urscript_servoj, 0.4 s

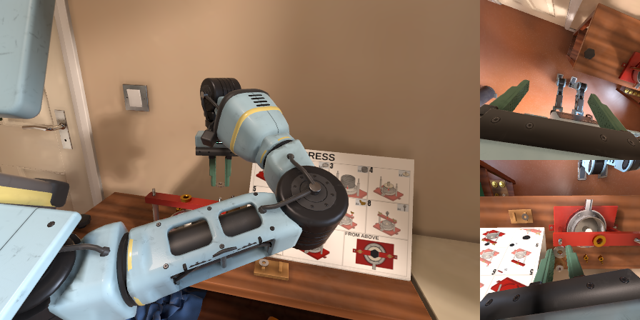R joints 147 70 -83 109 -73 113 35, 440 -383 211, 0 0 -100, -14 99 0, 22. L joints 164 40 -80 102 130 -115 75, 388 191 350, 0 0 -100, 0 -100 0, 110. Torso joints 277. Base. Camera -105 -489 484, 93 10 -36, 12 -99 4
servoj([2.5641, 1.2150, -1.4475, 1.9018, -1.2712, 1.9776, 0.6121]) # right
rq_move(204) # right
servoj([2.8665, 0.7025, -1.3880, 1.7851, 2.2775, -2.0111, 1.3011]) # left
rq_move(0) # left
set_torso([0.277])
set_base([0.000, 0.000, 0.0000])

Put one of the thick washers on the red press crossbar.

servoj([2.5345, 1.2312, -1.4529, 1.9276, -1.2898, 1.9472, 0.6120]) # right
rq_move(255) # right
